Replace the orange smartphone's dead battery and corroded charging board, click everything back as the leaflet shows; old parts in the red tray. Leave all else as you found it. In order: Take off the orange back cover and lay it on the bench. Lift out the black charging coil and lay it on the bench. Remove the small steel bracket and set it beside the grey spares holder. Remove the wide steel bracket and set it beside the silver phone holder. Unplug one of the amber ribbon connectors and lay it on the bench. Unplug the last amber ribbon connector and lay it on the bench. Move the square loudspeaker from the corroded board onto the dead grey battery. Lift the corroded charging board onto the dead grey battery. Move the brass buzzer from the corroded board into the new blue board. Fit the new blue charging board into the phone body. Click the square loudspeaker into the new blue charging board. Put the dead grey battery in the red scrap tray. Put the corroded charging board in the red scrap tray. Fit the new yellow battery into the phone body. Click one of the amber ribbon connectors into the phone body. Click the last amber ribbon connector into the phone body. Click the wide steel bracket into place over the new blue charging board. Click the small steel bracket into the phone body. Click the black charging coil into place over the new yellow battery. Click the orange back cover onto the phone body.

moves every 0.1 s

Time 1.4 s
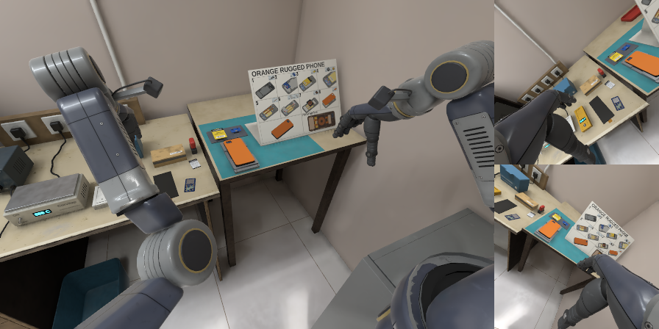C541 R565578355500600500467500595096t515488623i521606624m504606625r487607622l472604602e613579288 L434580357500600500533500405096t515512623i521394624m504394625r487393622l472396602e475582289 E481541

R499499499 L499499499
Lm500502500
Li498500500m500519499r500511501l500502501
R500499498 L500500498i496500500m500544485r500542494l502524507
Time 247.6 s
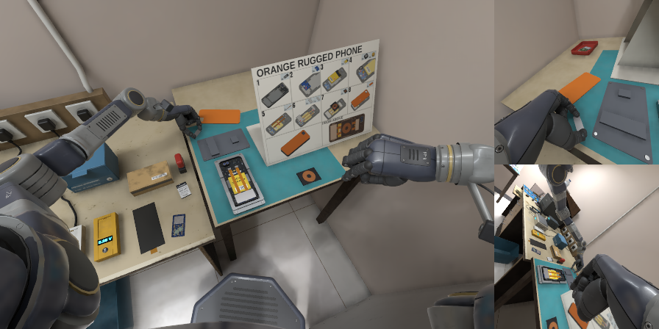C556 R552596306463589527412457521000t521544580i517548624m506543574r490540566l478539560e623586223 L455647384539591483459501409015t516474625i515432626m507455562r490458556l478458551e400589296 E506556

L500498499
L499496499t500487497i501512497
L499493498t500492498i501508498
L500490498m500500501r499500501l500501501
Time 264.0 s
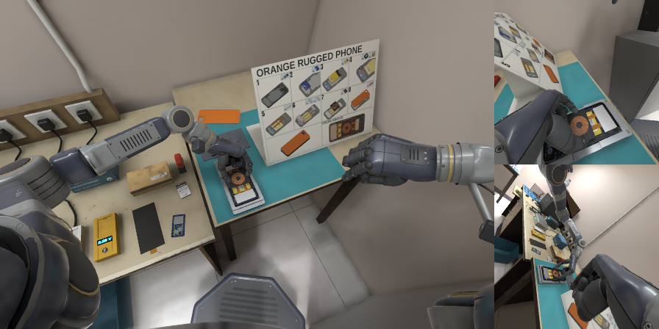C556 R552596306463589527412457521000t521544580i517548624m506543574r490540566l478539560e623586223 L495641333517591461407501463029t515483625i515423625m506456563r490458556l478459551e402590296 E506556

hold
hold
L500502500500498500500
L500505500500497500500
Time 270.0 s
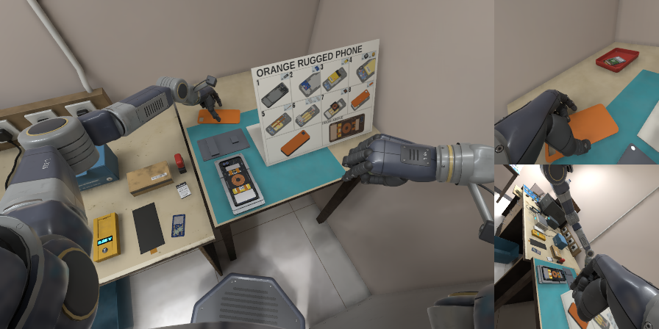C556 R552596306463589527412457521000t521544580i517548624m506543574r490540566l478539560e623586222 L475644406542591500499501400042t515492625i515414625m506456574r490460566l479461560e416581312 E506556

hold
hold
hold
hold
L500504500500499500500
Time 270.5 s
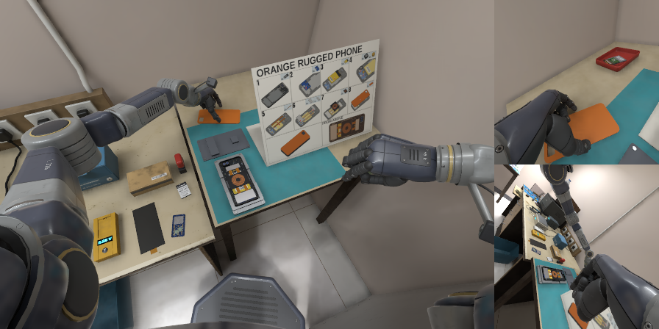C556 R552596306463589527412457521000t521544580i517548624m506543574r490540566l478539560e623586222 L475645406542591501499501400042t515492625i515414625m506456574r490460566l479461560e416581312 E506556

L500507500
L500506499
L500503499
L500502499
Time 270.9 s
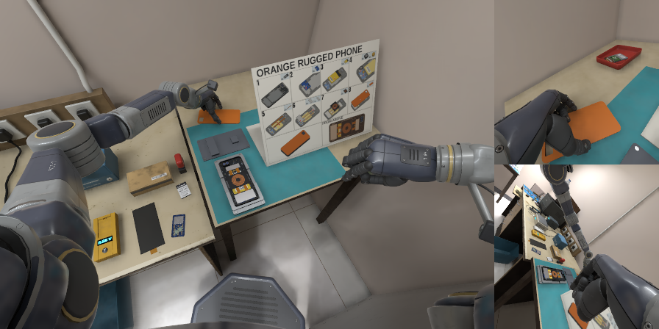C556 R552596306463589527412457521000t521544580i517548624m506543574r490540566l478539560e623586222 L475647406542591501500501400042t515492625i515414625m506456574r490460566l479461560e418583312 E506556

L500502499
hold
hold
Lt499496500i500504500
Lt499494500i500507500
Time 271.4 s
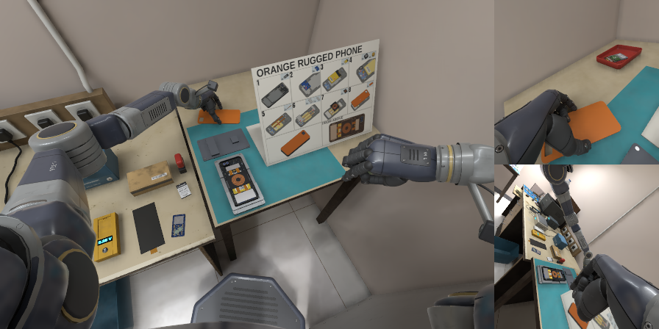C556 R552596306463589527412457521000t521544580i517548624m506543574r490540566l478539560e623586223 L475648407542591501500501400042t515493625i515415625m506456574r490460566l479461560e418583312 E506556

Lt500495500i501505500r500500499l500500499
Lt500490500i501508500m500500497r500500497l500500497
Lt500489499i501509499l501500497
Lm500500497r500500497
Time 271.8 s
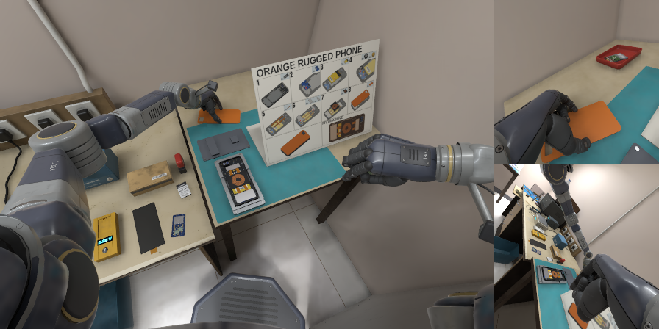C556 R552596306463589527412457521000t521544580i517548624m506543574r490540566l478539560e623586223 L475648407542591501500501400037t516490625i515419625m506456571r490460563l479461557e418583312 E506556

Lm500500497r500500497l501499497
Lm500500497
Lm500500497r500500497
Lm500500497r500500497l500500498
L500500498
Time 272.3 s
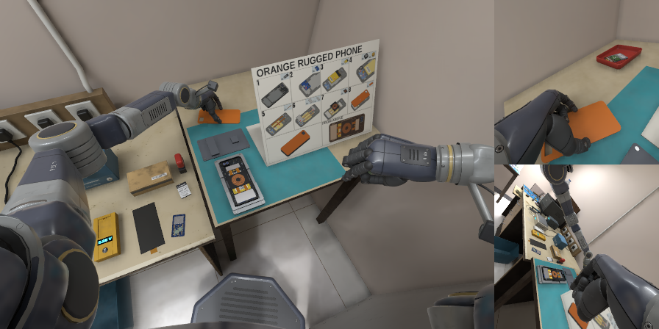C556 R552596306463589527412457521000t521544580i517548624m506543574r490540566l478539560e623586223 L475648407542591501500501400037t516490624i515418625m506456568r490460560l479460554e418583312 E506556

L500499498m500500497r500499497l500500498
L500498499
L500496499m500500497l500499499
L500493499
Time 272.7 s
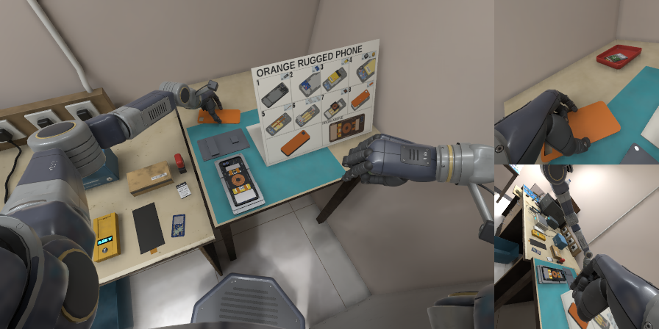C556 R552596306463589527412457521000t521544580i517548624m506543574r490540566l478539560e623586222 L475647406542591501500501400037t515489624i515418625m506456565r490459557l479460552e418583312 E506556

L499490499m500499498r499499499l500499499
L498482499e495488502
L497476498500501500500e493485501
L495478497500506500500r500498499l500499499e495493500
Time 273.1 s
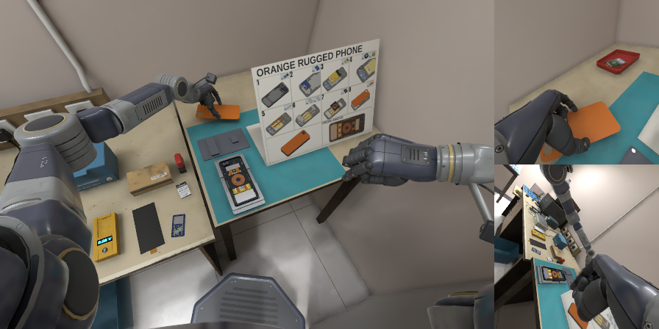C556 R552596305463589527412457521000t521544580i517548624m506543574r490540566l478539560e623586222 L474640406542591501500501400038t515489624i515418625m506455563r490458556l478459551e415578312 E506556

L494485497500511500500
L493491498500515500500
L493495498500517500500
L493498496500518500500
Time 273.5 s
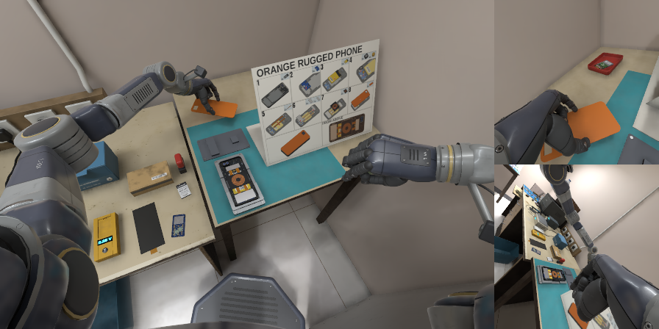C556 R552596306463589527412457521000t521544580i517548624m506543574r490540566l478539560e623586222 L472636405541591492479501402038t515489624i515418625m506455563r490457556l478458550e416580312 E506556

L493499495500518500500
L495499491500518500500
L498499486500518500500
L501499479500518500500
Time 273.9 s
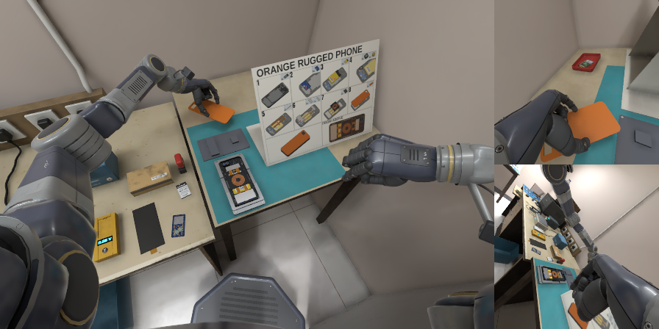C556 R552596305463589527412457521000t521544580i517548624m506543574r490540566l478539560e623586222 L470636402538591482456501410038t515489624i515418625m506455563r490457556l478458550e420581313 E506556

L506499471500518500500e493501496
L511499461500517500500e483505489
L516499453500515500500e478509484
L519499450500513499500e477509482
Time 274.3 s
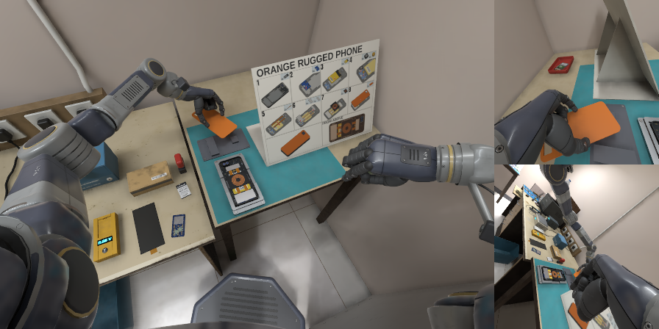C556 R552596305463589527412457521000t521544580i517548624m506543574r490540566l478539560e623586222 L474636385531591473433501426038t515489624i515418625m506455563r490457556l478458550e413584309 E506556

L520499450499512500500
L520500451499512500500
L520500451500512500500
L520500451499512500500e490506488
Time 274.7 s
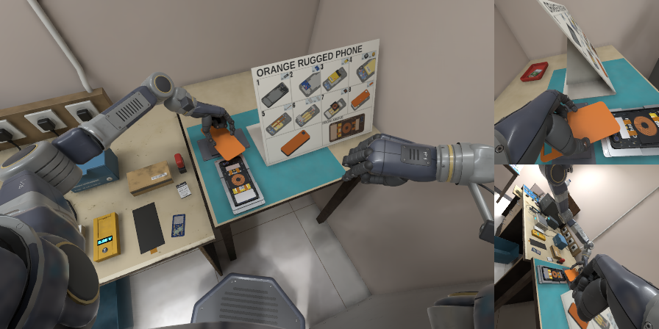C556 R552596306463589527412457521000t521544580i517548624m506543574r490540566l478539560e623586223 L482635366526591468422501438038t515489624i515418625m506455563r490457556l478458550e405588301 E506556

L520499451499512500500e492504490
L520499451500512499500e494504492
L519500452500512499500e495504493
L516503459499510500500
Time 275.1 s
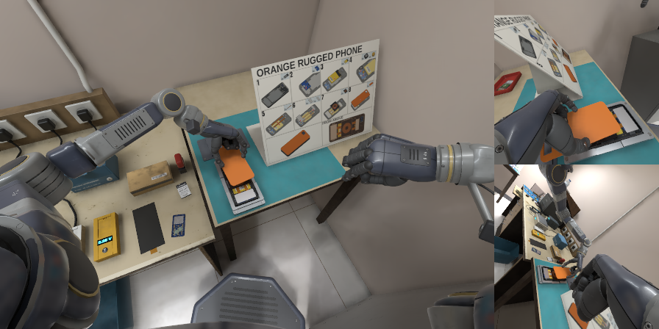C556 R552596306463589527412457521000t521544580i517548624m506543574r490540566l478539560e623586223 L491635342520591464411501455038t515489624i515418625m506455563r490457556l478458550e402589297 E506556

L512506469499508500500
L508509481500505500500
L503511490500502500500
L501507496
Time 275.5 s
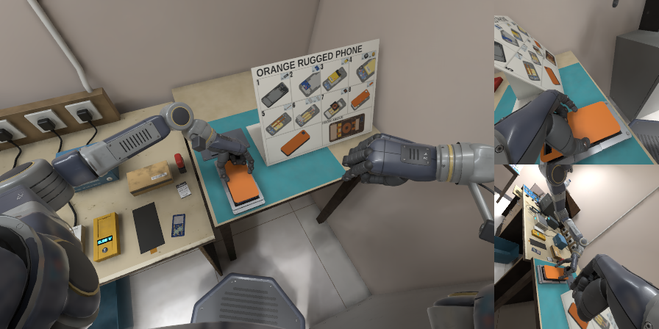C556 R552596306463589527412457521000t521544580i517548624m506543574r490540566l478539560e623586223 L495639333516591462407501462038t515489624i515418625m506455563r490457556l478458550e402592295 E506556

hold
hold
hold
L498502500
L497505500
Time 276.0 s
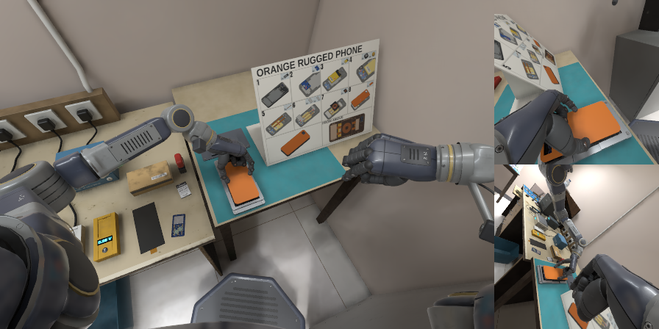C556 R552596306463589527412457521000t521544580i517548624m506543574r490540566l478539560e623586223 L495640333516591461407501462038t515489624i515418625m506455563r490457556l478458550e402593295 E506556

L498506499
L499505499
L499505499
L499508499500501500500
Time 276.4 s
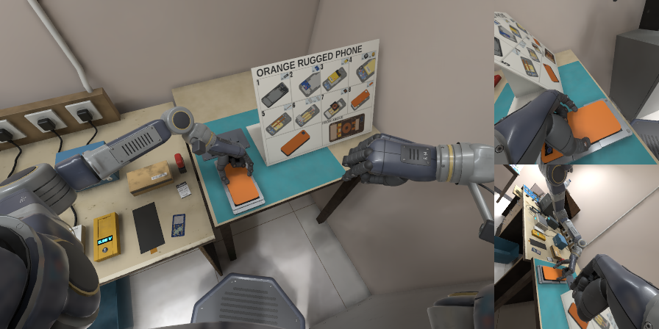C556 R552596306463589527412457521000t521544580i517548624m506543574r490540566l478539560e623586223 L495642333517591461407501462038t516489624i516418625m506455563r490457556l478458550e403594295 E506556

L499510499
L499512499500501501500
L499514499500501501500
L499515498
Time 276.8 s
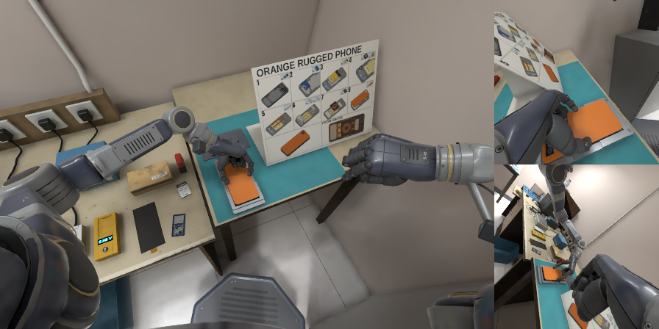C556 R553596306463589527412457521000t521544580i517548624m506543574r490540566l478539560e623586224 L495643334517591461407502464038t519490624i517419625m506455563r490457556l478458550e404595296 E506556

L498515498500501501500
L498514497
L498509497e498500498
L499504497500499501500e497498498
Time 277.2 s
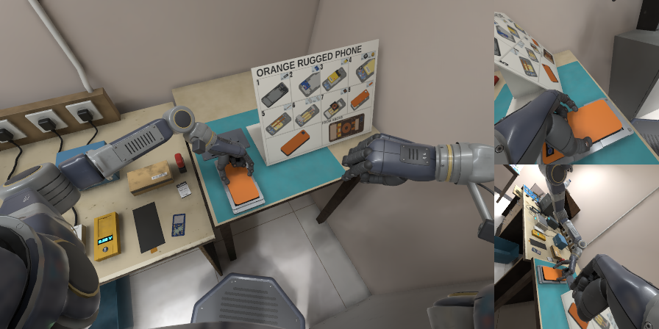C556 R552596306463589527412457521000t521544580i517548624m506543574r490540566l478539560e623586224 L495643334516591461407502464038t519490624i517418625m506455563r490457556l478458550e404594296 E506556

L499500497500498501500e497498498
L499497497
L499496498500499500500
L500495499
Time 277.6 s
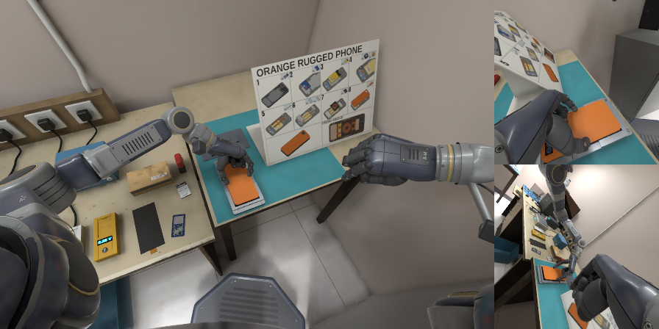C556 R552596306463589527412457521000t521544580i517548624m506543574r490540566l478539560e623586223 L494642333516591461407500462037t516489624i515418625m506455563r490457556l478458550e402593295 E506556

hold
hold
hold
L499501499
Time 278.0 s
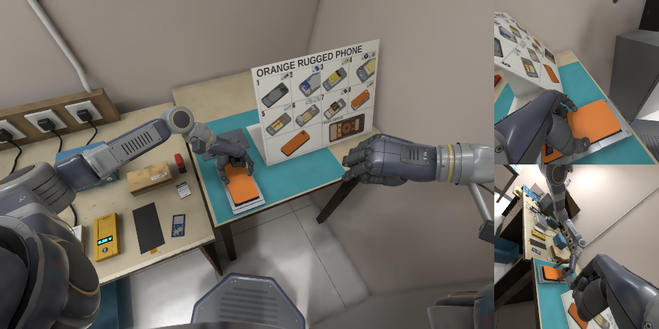C556 R552596306463589527412457521000t521544580i517548624m506543574r490540566l478539560e623586223 L495641333517591461407501462038t515489624i515418625m506455563r490457556l478458550e402593295 E506556

L499502499t500493500i500507500m500501503r500501502l501501502
Lt500499500i500501500m500501506r500502506l500501504
Lt500502500i500498500m500503509r500501506l501503508
L500497500t500503500i500497500m500501508r500502508
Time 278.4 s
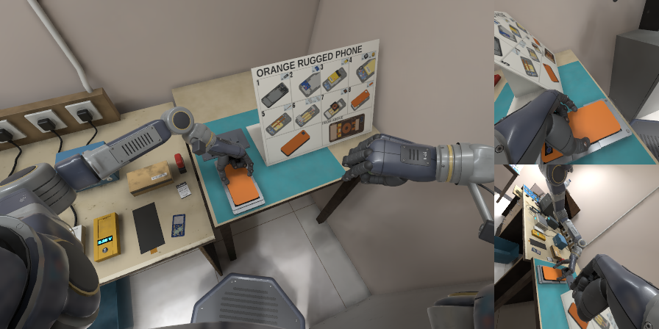C556 R552596306463589527412457521000t521544580i517548624m506543574r490540566l478539560e623586223 L495642333517591461407501462037t515489624i515417625m506458570r490458561l478460556e403594295 E506556

L500496499m500500506
L500494499
L499493499l500500501
L499495499r500500501
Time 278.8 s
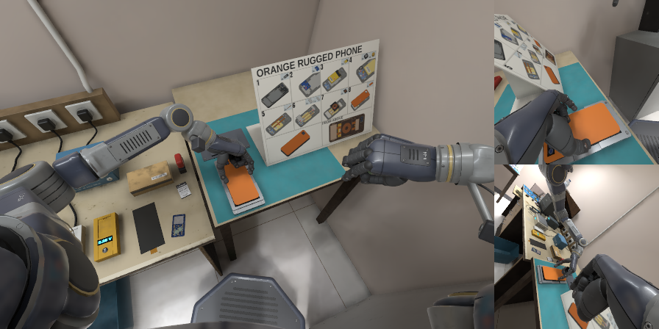C556 R552596306463589527412457521000t521544580i517548624m506543574r490540566l478539560e623586223 L495640333517591461407501462041t515492624i515415625m506457574r490460565l479461559e402593295 E506556

hold
hold
hold
L498492497t500508500i500492500
L495484495501499500500t500516500i500483500
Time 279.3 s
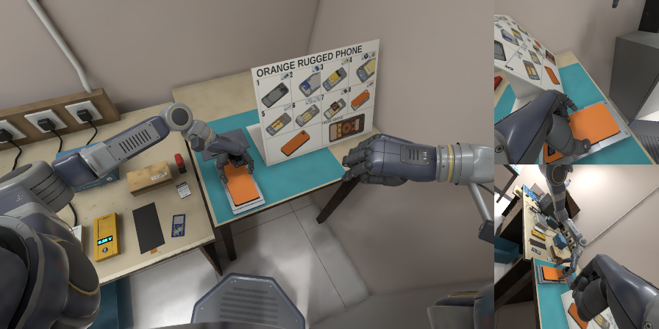C556 R552596306463589527412457521000t521544580i517548624m506543574r490540566l478539560e623586223 L494638333517591461407501462043t515493624i515413625m506457574r490460566l478461559e402592295 E506556

L491478492502497501500t500519498i500481498e486487494
L487473488503495502500t500513498
L480468483505491503500
L476466480507488504500
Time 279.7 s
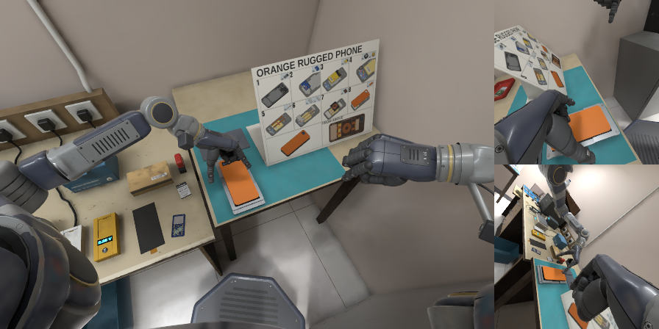C556 R552596306463589527412457521000t521544580i517548624m506543574r490540566l478539560e623586222 L488627328517593467411500454069t515511623i515398625m506457574r490460566l478461559e393586289 E506556

L477468480507488504500e474477473
L481472482506490503500e480478476
L486480487504493502500
L491488493502496502500
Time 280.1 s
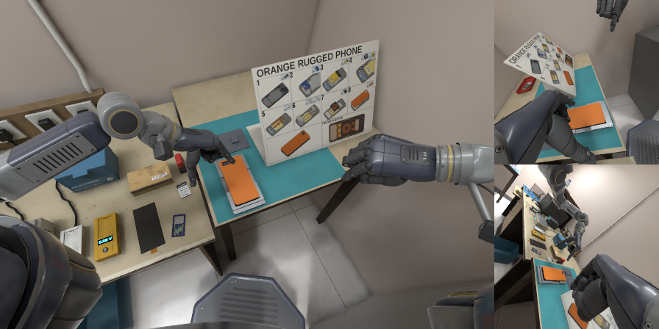C556 R553596306463589527412457521000t521544580i517548624m506543574r490540566l478539560e623586223 L480615322517596479419501441069t515512623i515398625m506457574r490460566l478461559e384578278 E506556

L496494497
L499498498500500500500
hold
L500500499
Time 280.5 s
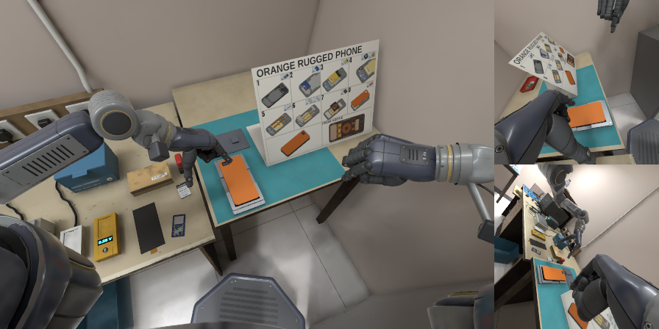C556 R552596306463589527412457521000t521544580i517548624m506543574r490540566l478539560e623586223 L479614321516597480420501440069t515512623i515398625m506457574r490460566l478461559e383576277 E506556

hold
hold
hold
hold
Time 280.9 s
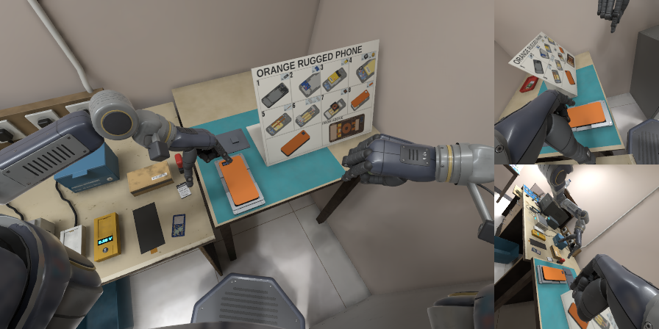C556 R552596306463589527412457521000t521544580i517548624m506543574r490540566l478539560e623586223 L479614321516597480420501440069t515512623i515398625m506457574r490460566l478461559e383577277 E506556

hold
hold
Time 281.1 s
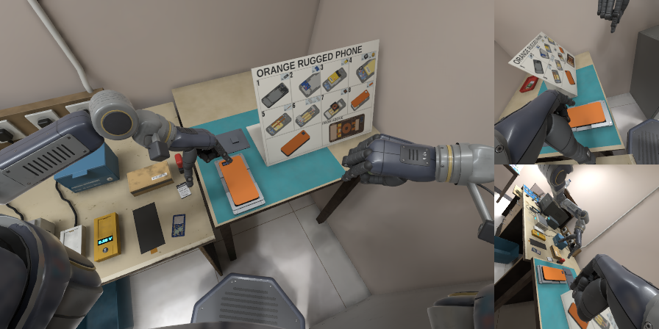C556 R553596306463589527412457521000t521544580i517548624m506543574r490540566l478539560e623586223 L479614321516597480420501440069t515512623i515398625m506457574r490460566l478461559e383577277 E506556

hold
hold
hold
hold
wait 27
done
